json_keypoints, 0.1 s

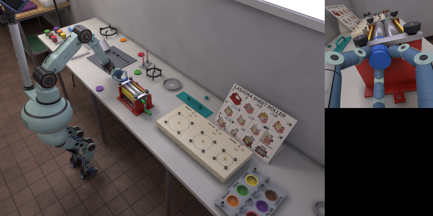R 419 -255 115, -8 -100 0, -71 6 -70, 30, tips 0 -22 146, 21 12 146, -20 12 146. Base. Camera -428 -1500 1250, 51 51 -69, 71 -70 0
{"arm": {"points": [428.2, -135.3, 115.2, 436.4, -256.4, 132.8, 400.8, -253.5, 97.5], "thumb": [0.0, -21.5, 146.2], "index": [21.0, 12.4, 145.8], "middle": [-20.1, 12.0, 146.3]}, "base": [0.0, 0.0, 0.000]}

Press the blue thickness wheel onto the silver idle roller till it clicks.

{"arm": {"points": [428.2, -135.7, 115.2, 434.8, -256.6, 131.3, 402.2, -254.0, 99.1], "thumb": [0.0, -22.6, 146.2], "index": [22.1, 12.5, 145.9], "middle": [-21.3, 12.0, 146.3]}, "base": [0.0, -0.2, 0.000]}
